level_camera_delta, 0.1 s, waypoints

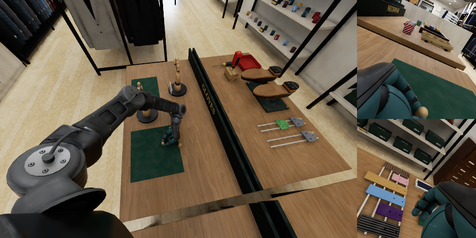R 484 398 -280, 0 100 1, 100 0 -6, 56, tips 15 11 124, 24 82 125, 6 82 125, -10 41 66. L -85 741 325, -70 54 -46, -55 0 84, 5, tips 16 -32 124, 16 -58 126, 7 -45 63, -10 -42 56. Base. Head 53 56. Camera 1502, 0 83 56, 100 0 0

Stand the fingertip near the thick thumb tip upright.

R500500500500500500501t500500500r500500500 L500502499500500500495t501489497i502511497m500500500r500500500 B500500500 E497500
